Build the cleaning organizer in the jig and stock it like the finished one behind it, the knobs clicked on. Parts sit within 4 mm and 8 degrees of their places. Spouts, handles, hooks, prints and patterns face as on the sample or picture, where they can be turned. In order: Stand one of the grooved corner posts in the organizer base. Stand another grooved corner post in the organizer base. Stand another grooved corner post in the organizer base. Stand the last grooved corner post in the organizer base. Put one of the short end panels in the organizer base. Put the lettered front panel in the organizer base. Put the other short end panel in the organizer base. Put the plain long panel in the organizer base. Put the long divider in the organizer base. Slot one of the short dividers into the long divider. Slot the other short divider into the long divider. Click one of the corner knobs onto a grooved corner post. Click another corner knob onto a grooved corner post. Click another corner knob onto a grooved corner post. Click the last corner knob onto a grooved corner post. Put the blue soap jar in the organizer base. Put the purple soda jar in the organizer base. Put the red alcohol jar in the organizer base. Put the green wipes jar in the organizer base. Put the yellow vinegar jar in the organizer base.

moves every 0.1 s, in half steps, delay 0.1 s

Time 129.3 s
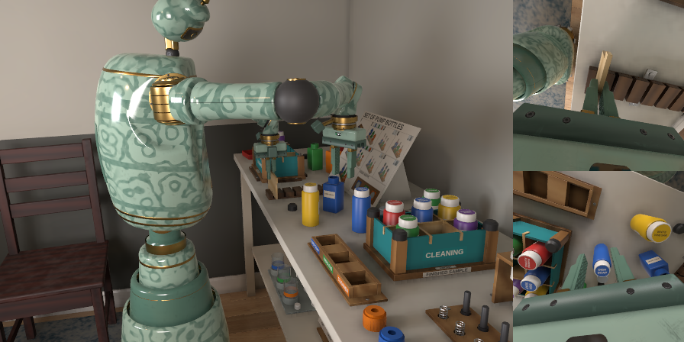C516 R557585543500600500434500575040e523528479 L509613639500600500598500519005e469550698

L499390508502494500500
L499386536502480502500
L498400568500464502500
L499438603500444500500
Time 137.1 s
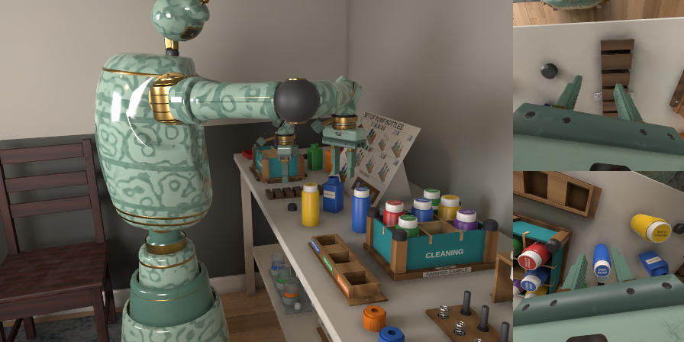C516 R557585543500600500434500575040e522527479 L522613627499600502508499600054e486545686

L513524397500510498500
L510520417500508498500
L506514442
L505510468498502500500
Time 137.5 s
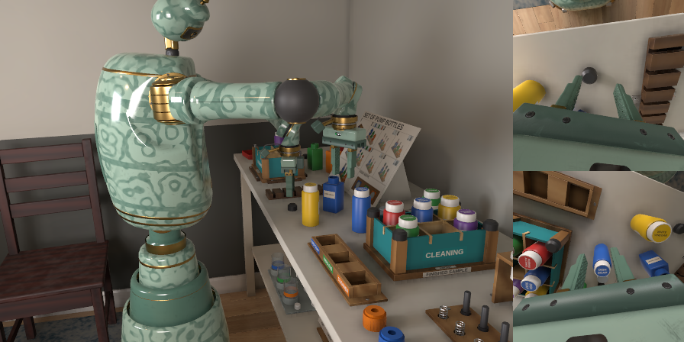C516 R557585542500600500434500575040e522527479 L525618605500600502515498599054e497549668

L502504488
L500502498
hold
hold
L502526498
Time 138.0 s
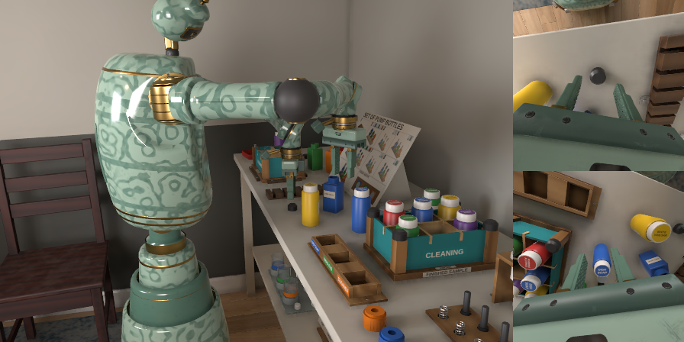C516 R557585543500600500434500575040e522527479 L525619601500600501516499599054e498550665

L504550499
L502558498
L500548500
L500530500
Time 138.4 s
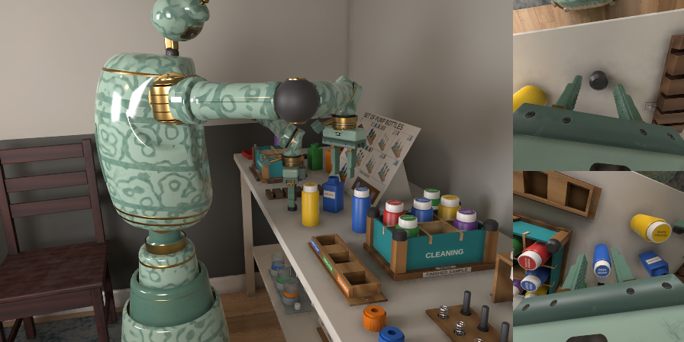C516 R557585542500600500434500575040e522527479 L526627600500600501516499599054e498555663

hold
hold
L498500500500500500460
L498500500500500500460
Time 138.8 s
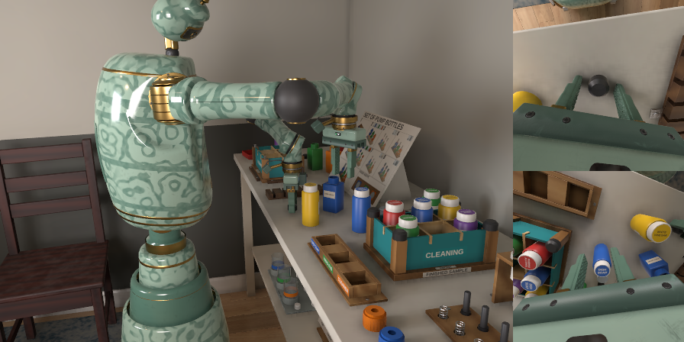C516 R557585542500600500434500575040e522527479 L526630600500600501516499599054e497558662

L498502500500500500464
hold
hold
hold
L497482504
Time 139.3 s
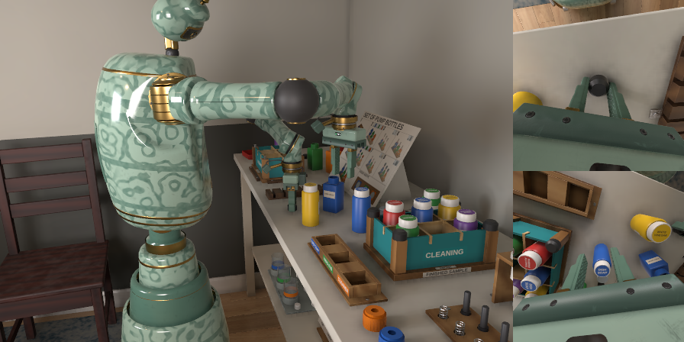C516 R557585542500600500434500575040e522527479 L526630600500600501516499599031e497557663

L490462513
L468456542500504500500
L443464571500506500500
L428470591500508500500
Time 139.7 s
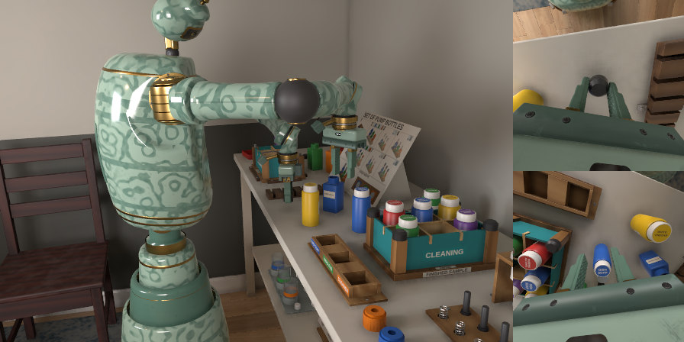C516 R557585542500600500434500575040e522527479 L521623606500600501518499598031e496553668

L423472598500508502500
L423472602499508504500
L424472604502508502500
L432472607502508502500
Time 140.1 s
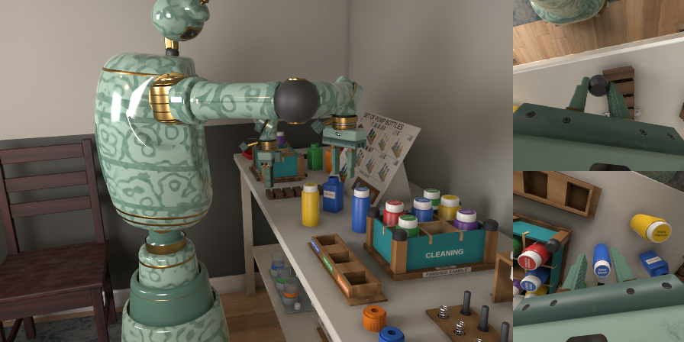C516 R557585542500600500434500575040e522527479 L505616626500600500523500597031e482547689

L441472613502508502500
L452474618502508502500
L462476624502506500500
L474478626502506500500
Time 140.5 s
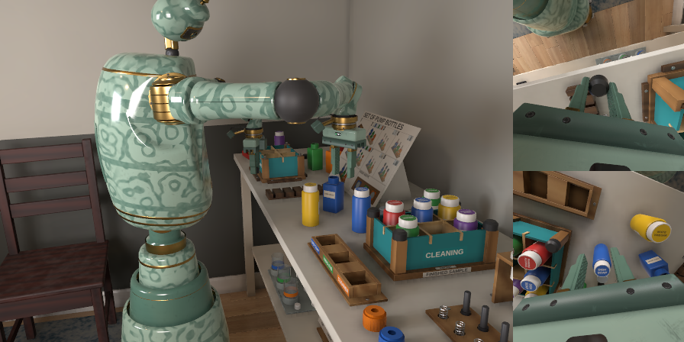C516 R557585543500600500434500575040e522527479 L493610650499600500529500596031e458540706

L483478629502506500500
L495480631502506500500
L501482630500506500500
L505482630500506500500
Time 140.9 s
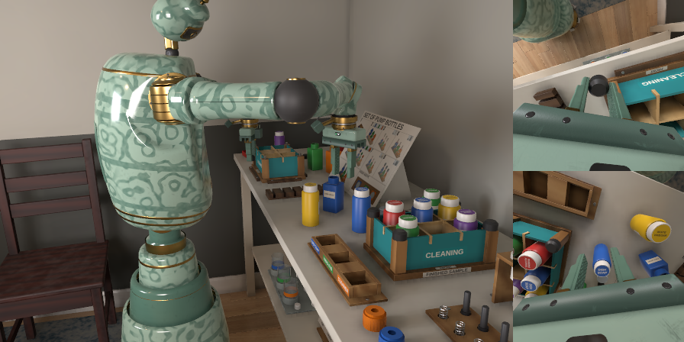C516 R557585543500600500434500575040e522527479 L490605676499600500533500594031e433534712

L506482628502504500500
L508482628502504500500
L508482628502506500500
L506482628502506500500
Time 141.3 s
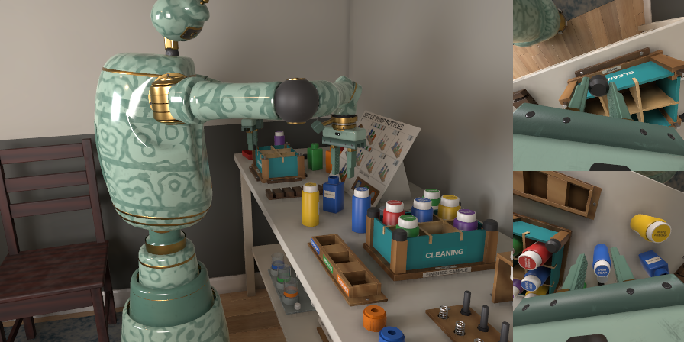C516 R557585543500600500434500575040e522527479 L491601703499600499536501593031e423531712

L506482626502504498500
L505486616502504498500
L506492600502504500500
L504506567
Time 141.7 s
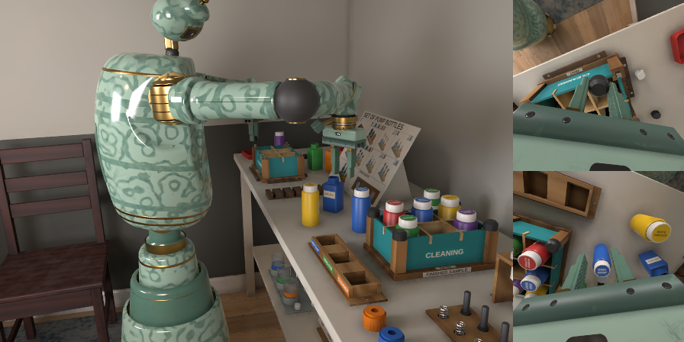C516 R557585543500600500434500575040e522527479 L492597726499600499539501592031e423530712

L503520535502502500500
L500520512
hold
hold
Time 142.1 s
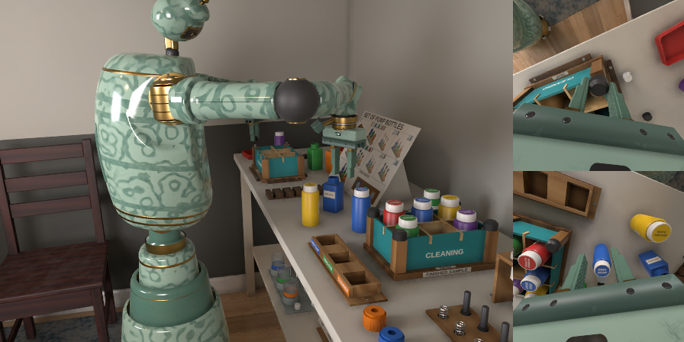C516 R557585543500600500434500575040e522527479 L492599736499600500541500591031e426531712

hold
L502516498
L502528498
L502530498
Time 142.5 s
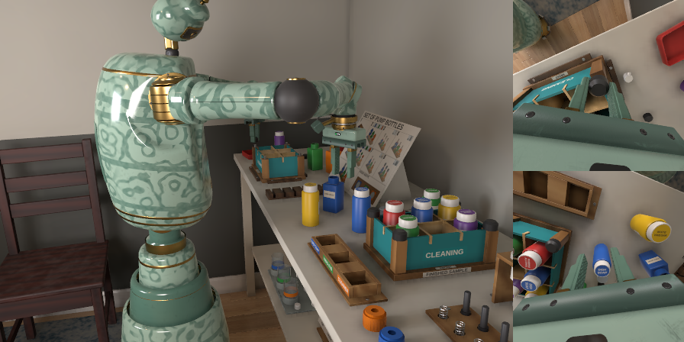C516 R557585543500600500434500575040e522527479 L492601736499600500541500591031e427531712

L500524500
L498514500
L498508500500500498500
hold
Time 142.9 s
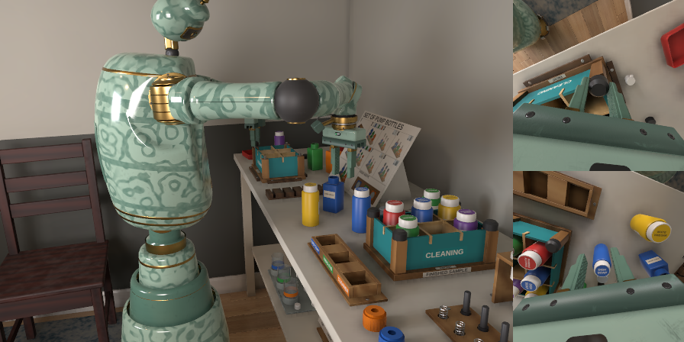C516 R557585543500600500434500575040e522527479 L493605736499600500541500591031e428532712

hold
L500510500
L500518500
L500522500
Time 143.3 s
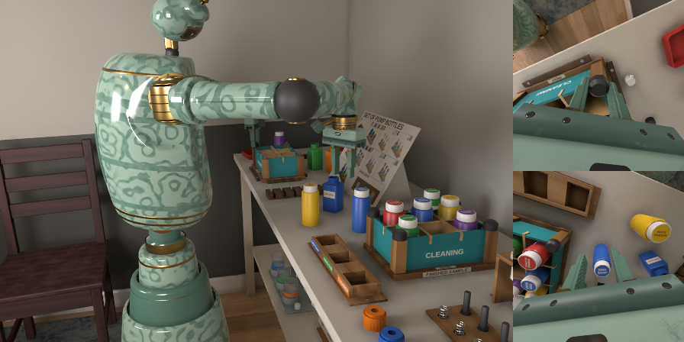C516 R557585543500600500434500575040e522527479 L493606736499600500541500591031e428532712

L498526500
L498528500500500502500
hold
hold
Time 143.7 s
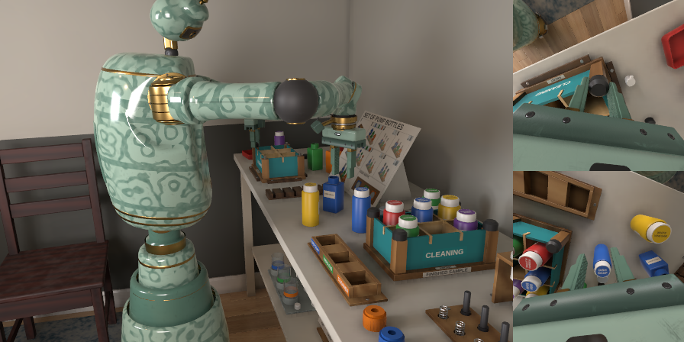C516 R557585542500600500434500575040e522527479 L492606736500600501540499591031e428533712

L500512498
L500502498
L500498498
hold
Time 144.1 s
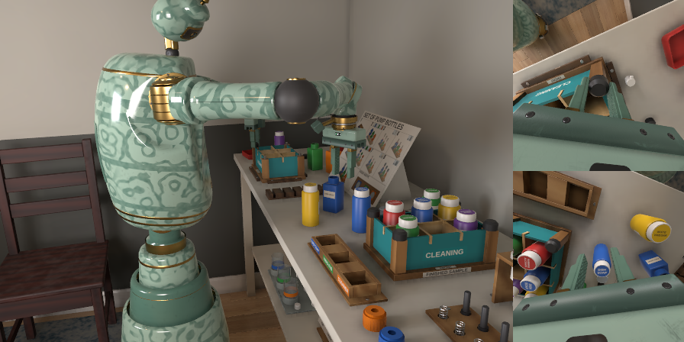C516 R557585543500600500434500575040e522528479 L492606736499600501541499591031e428533712

hold
hold
L500498498500500500513
hold
hold
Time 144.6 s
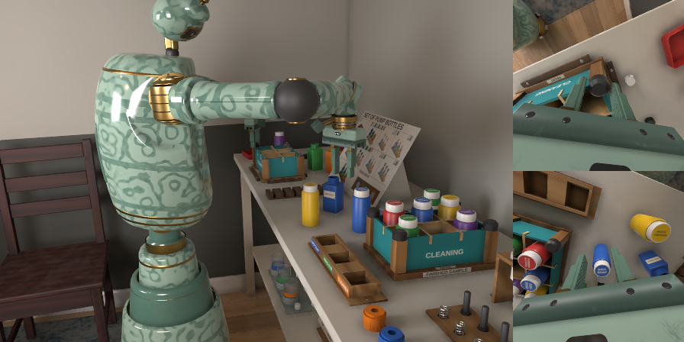C516 R557585543500600500434500575040e522527479 L493606736500600501540499591044e427533712

hold
L498500502
L498482500
L498462500
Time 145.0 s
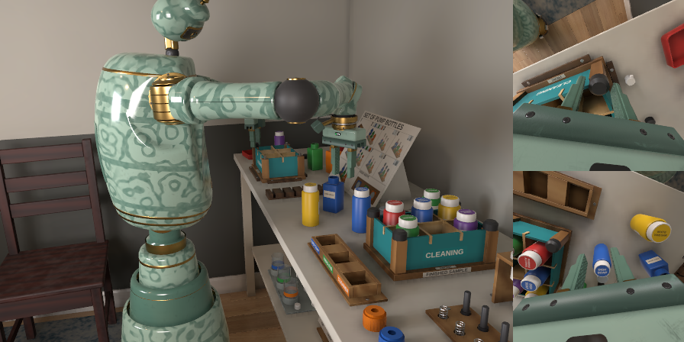C516 R557585543500600500434500575040e522527479 L493605736499600501540499591044e427532712

L498454500
L498462500
L500478500
hold
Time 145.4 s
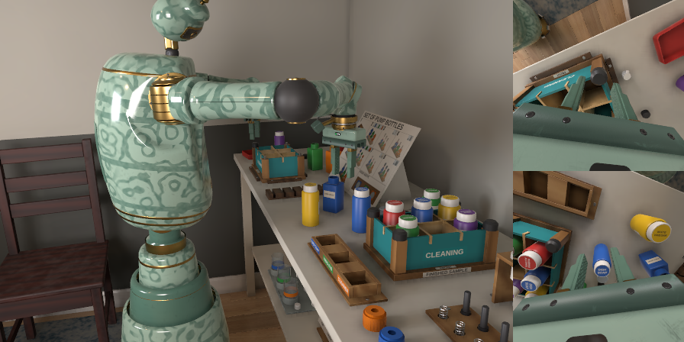C516 R557585543500600500434500575040e522527479 L492597736500600501541499591044e426531712

hold
hold
B501503500
B505513500
B509526500
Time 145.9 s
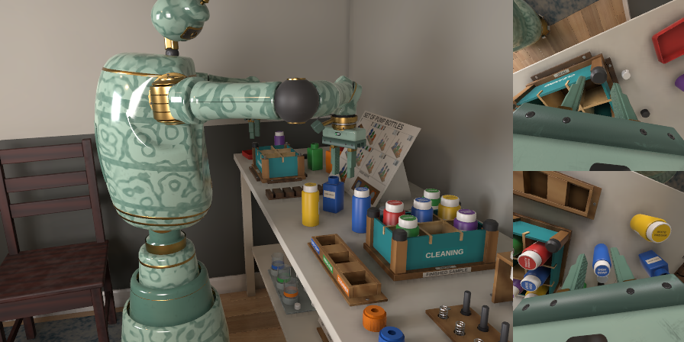C516 R557585543500600500434500575040e523527480 L492596736499600501540499591044e426531712

B514540500
B517549500
B520555500
B519556500
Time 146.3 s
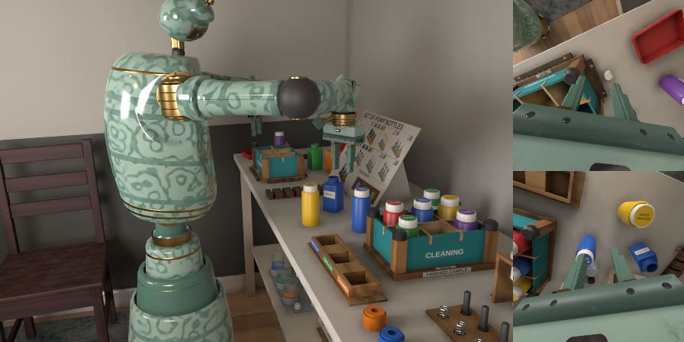C516 R560585559500600500434500575040e525527496 L495596752499600501540499591044e428531728

B517555500
B515548500
B513538502
B509523506
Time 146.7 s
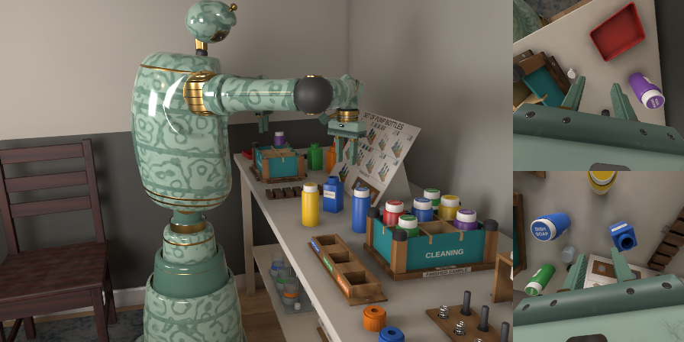C516 R564586583499600500435500576040e526526516 L502597777499600501541500591044e427529753

B506508505
hold
hold
hold
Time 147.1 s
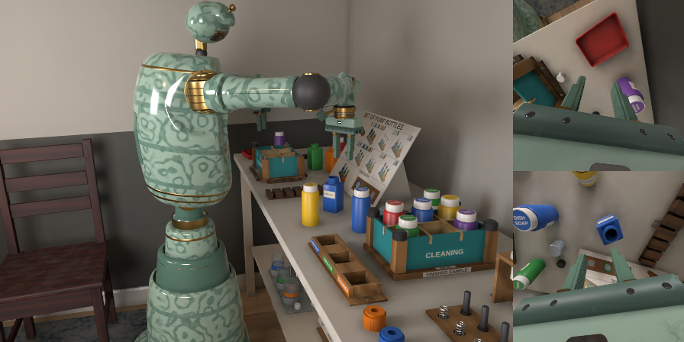C516 R566586590499600500434500575040e529526524 L500596783499600501540500592044e427530759

hold
hold
hold
hold
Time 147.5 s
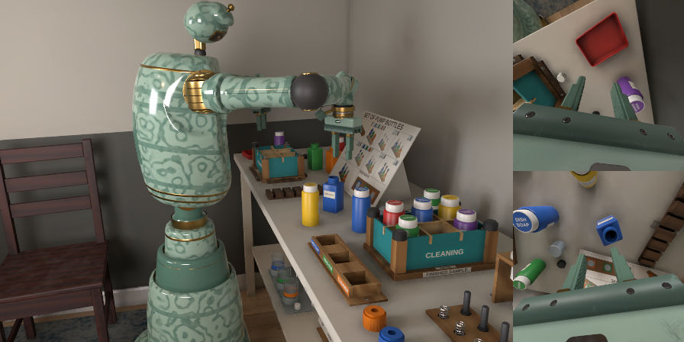C516 R565586591499600500434500575040e528526524 L500596784499600501540500591044e428529759

hold
hold
hold
L513508492502510502510
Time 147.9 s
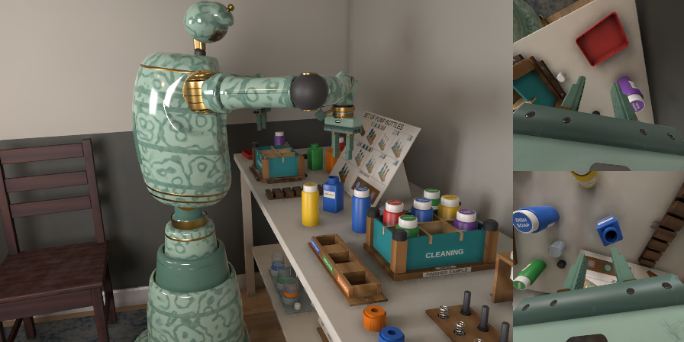C516 R565585590500600500434500575040e528526524 L500596784499600501540499591044e428529759

R494500499 L532516487503522505500
L559530480505538509500
L582540478508552513500
L601548472512562514500
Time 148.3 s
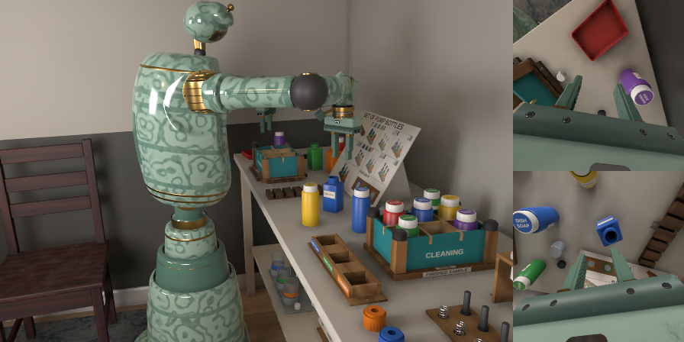C516 R564585590500600500434500575040e528526524 L507599782496600503554500584054e436532760

L608550469516566512500
L610550469517568511500
L608548469517566509500
L597542472518560505500
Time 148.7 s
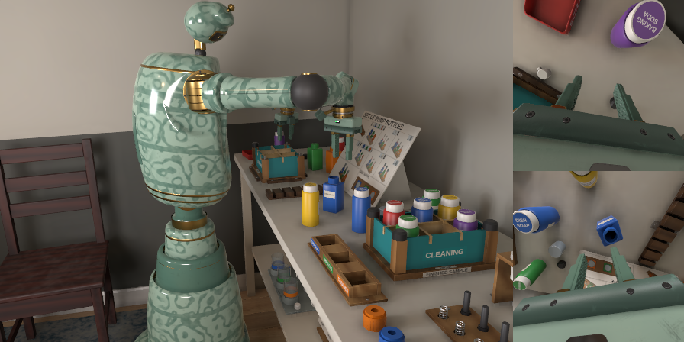C516 R564586590500600500434500575040e528526524 L527608777490599514583501556054e461540755

L580534477516552502500
L557524484512538500500
L534514487508524499500
L513506492504512499500
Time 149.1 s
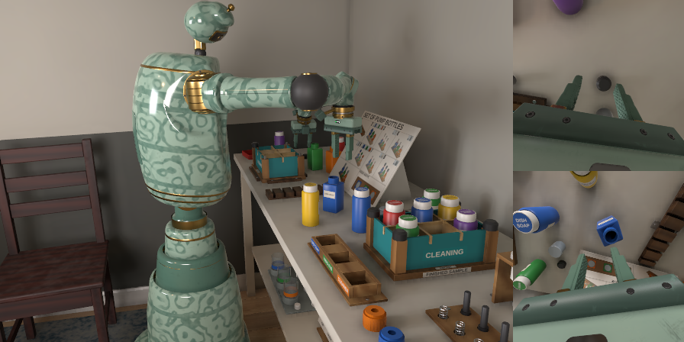C516 R564586590500600500434500575040e528526524 L548617773494596528599501516054e477546747

L501502496
hold
hold
hold
hold
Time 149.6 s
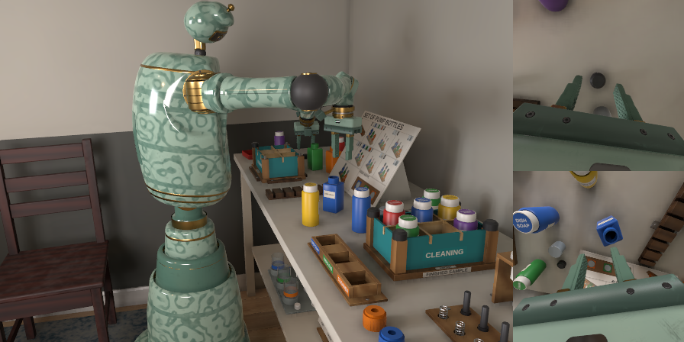C516 R564586590499600500434500575040e528526524 L551618772496595530599501510054e479546745

hold
L492496497
Le539502471
hold
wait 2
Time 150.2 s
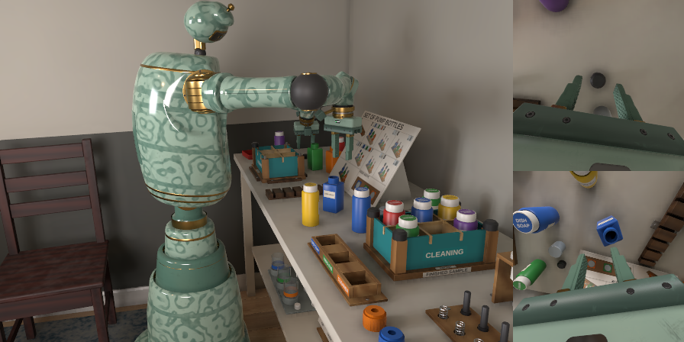C516 R564586590500600500434500575040e528526524 L551618772496595530599501510054e479545745

L494524501
L496548501
L496556499
L494546497
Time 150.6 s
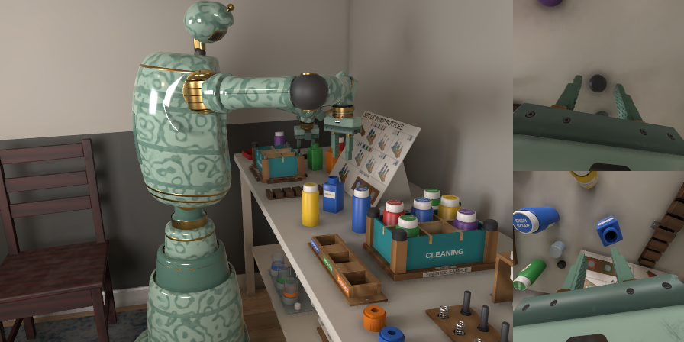C516 R564586590500600500434500575040e528526524 L551624773496595530599501510054e481548744

L491526495
hold
hold
hold
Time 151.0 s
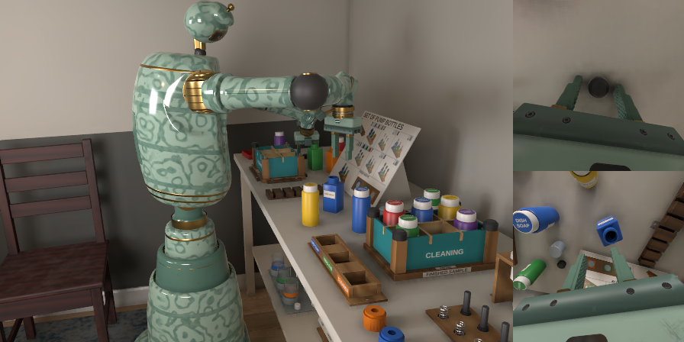C516 R564585590500600500434500575040e528526524 L551629773496595530599501511054e482551741

L495498495500500500460
L495498493500500500460
L493496493500502498460
L491496493500502498490
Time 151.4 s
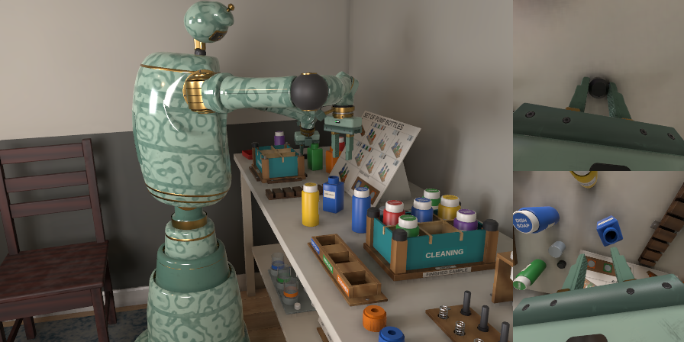C516 R564586590499600500434500575040e528526524 L551630773496595530599501511031e483551741

L491496495500500500490
L493498493500500500490
hold
hold
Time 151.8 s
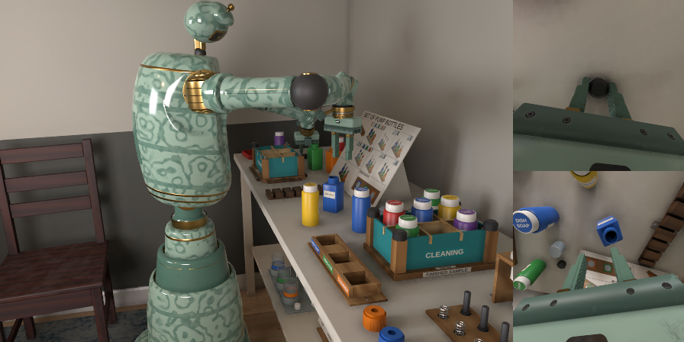C516 R564586590499600500434500575040e528526524 L551630773496595530599501511031e482551741

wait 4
L493496493
hold
L495496491
hold
hold
hold
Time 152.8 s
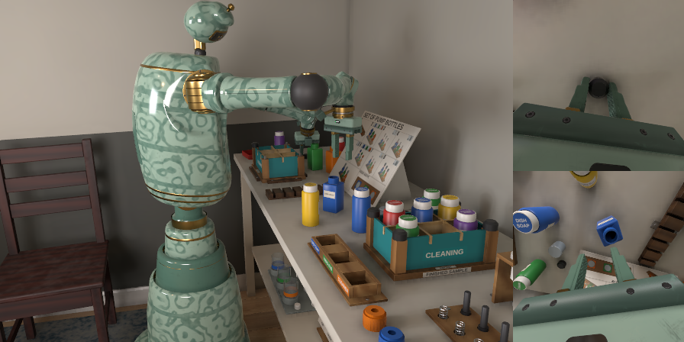C516 R564586590499600500434500575040e528526524 L552629773496595530599501511031e483551741

L490478497
L489456492500498500500
L479434475500492500500
L466420457500482500500
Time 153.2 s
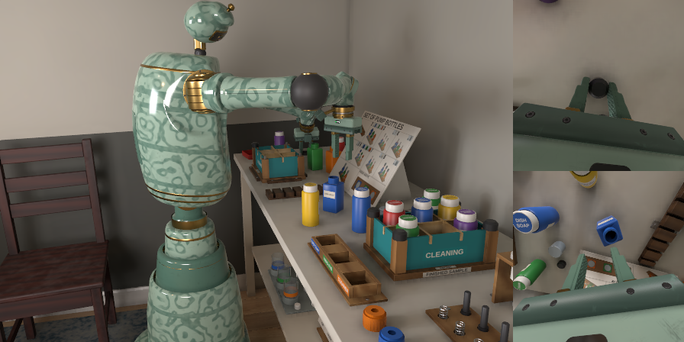C516 R564586590499600500434500575040e528526524 L551624772495595530599501512031e481549743

L450418440500472500500e494464513
L438428426498462500500
L431434419498458502500
L431436419497458504500
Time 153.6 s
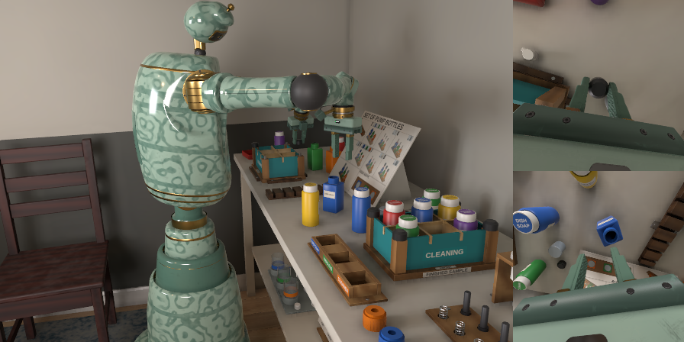C516 R564586590499600500434500575040e528526524 L541607759491595529594499534031e472540751

L436444428499462504500
L446456440500468502500
L462484458500478502500
L477508476498488502500
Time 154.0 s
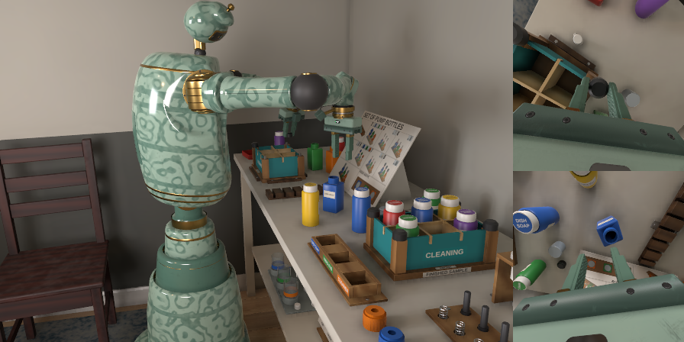C516 R564586590499600500434500575040e528526524 L529597745484595526583499556031e466533754

hold
L494506497500498500500
hold
hold
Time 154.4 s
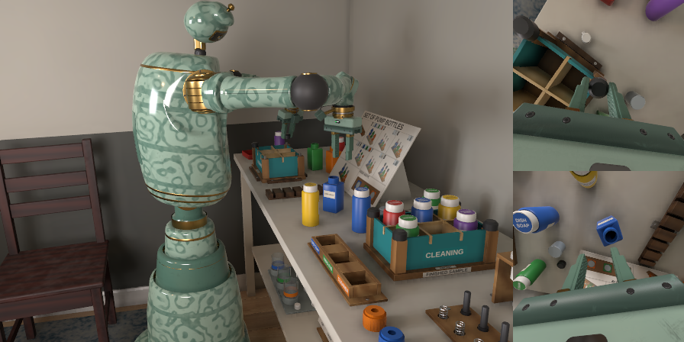C516 R564586590499600500434500575040e528526524 L528599743482595525581500559031e466533754

hold
hold
hold
L496500501
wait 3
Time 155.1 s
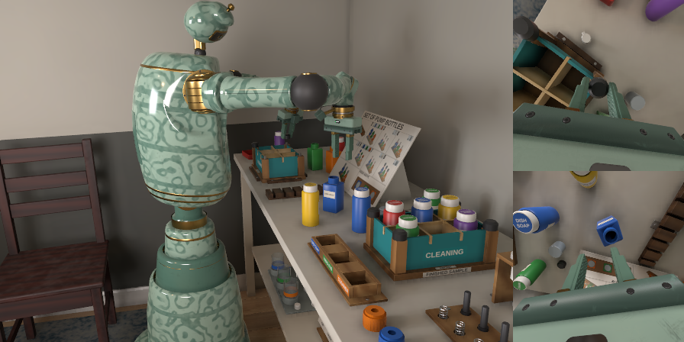C516 R564586590499600500434500575040e528526524 L528599743482595525581500559031e466533754

L496504501
L493508503
L493514503
L496520501
L498522500
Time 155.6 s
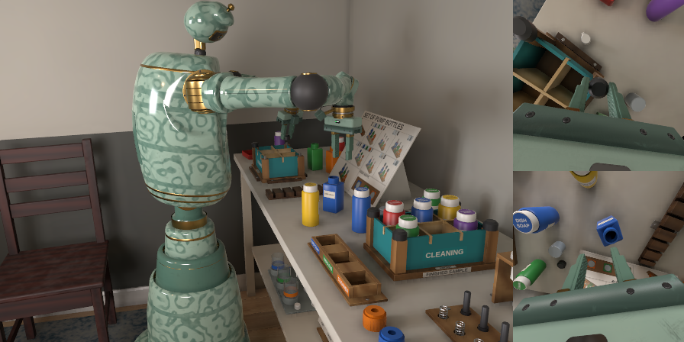C516 R564586590499600500434500575040e528526524 L527600744482595525581500559031e466534754

L496520497
L496512499
hold
hold
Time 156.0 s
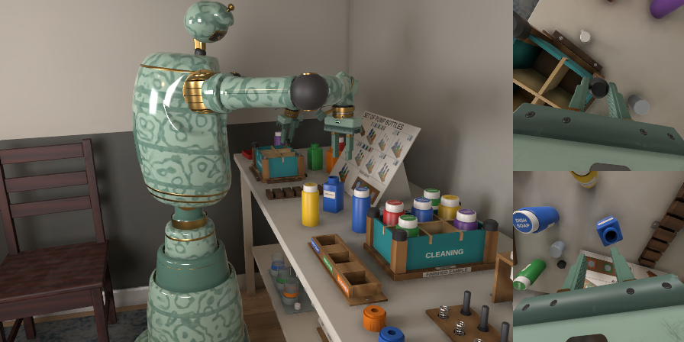C516 R564586590499600500434500575040e528526524 L527604744482595525581500559031e466536754

hold
L496510497
L498518498
L498520500
L496522499
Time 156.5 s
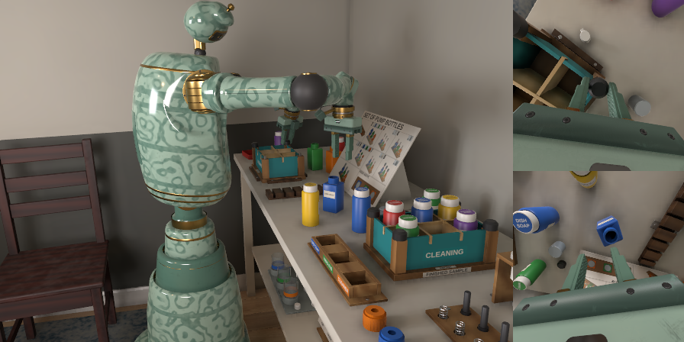C516 R564585590500600500434500575040e528526524 L527606744482595525581500559031e466537754

L496524499500500500500
R500502502
hold
hold
L496510499
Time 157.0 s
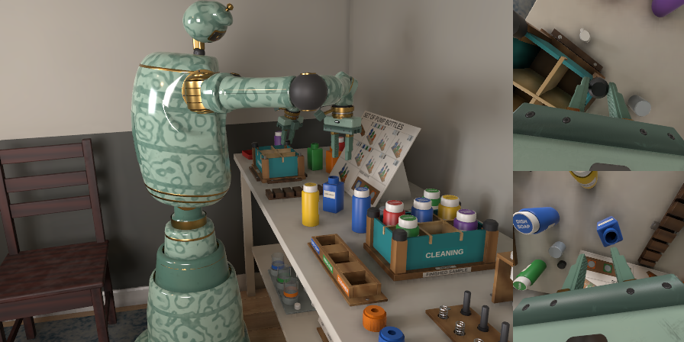C516 R564586590500600500434500575040e528526524 L527606744482595525581500559031e467537753

L496500499
L496498499
hold
hold
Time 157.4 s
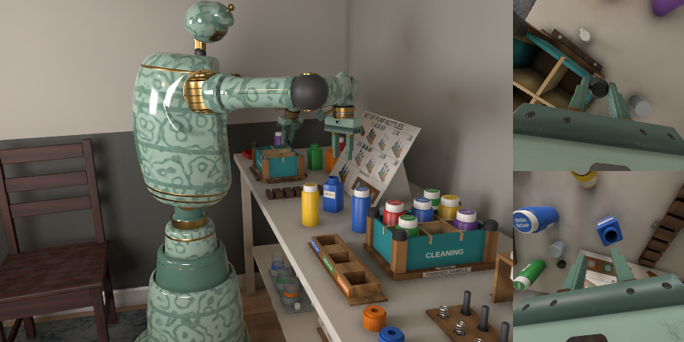C516 R565586590499600500434500575040e528526524 L527606744482595524581500559031e466537754

hold
L498498500500500500514
hold
hold
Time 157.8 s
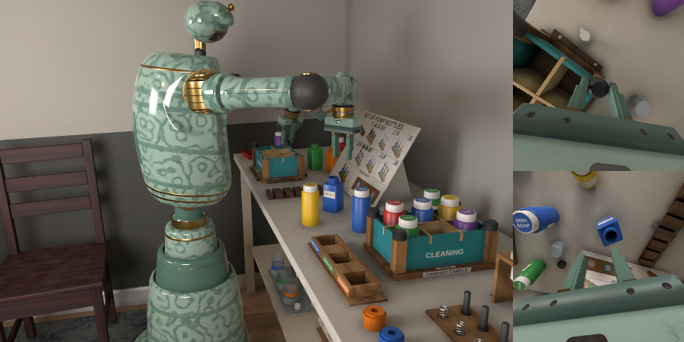C516 R564585590500600500434500575040e528526524 L527606744482595524581500559044e466537754

hold
L496496497
L496478497
L496456499
L496432501
